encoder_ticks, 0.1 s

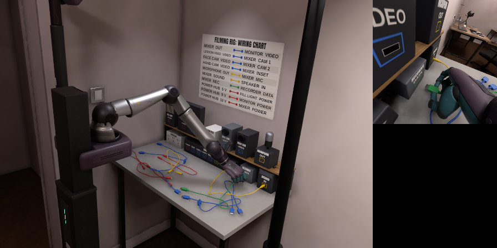R joints 7 81 -34 71 -45 3 135, 637 -355 23, 39 0 -92, 5 -100 2, 3, tips 18 33 107, 18 60 108, 7 44 63, -10 42 57, -21 38 54. Torso joints 790. Base. Camera -594 -1186 858, 66 67 -34, 72 -69 5
2125,2968,1664,2860,1538,2076,3586,3,18,33,107,18,60,108,7,44,63,-10,42,57,-21,38,54,790,0,0,2048

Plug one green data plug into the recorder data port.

2131,2983,1676,2806,1544,2112,3579,0,22,60,88,24,33,87,7,44,63,-10,41,57,-20,38,54,790,0,0,2048
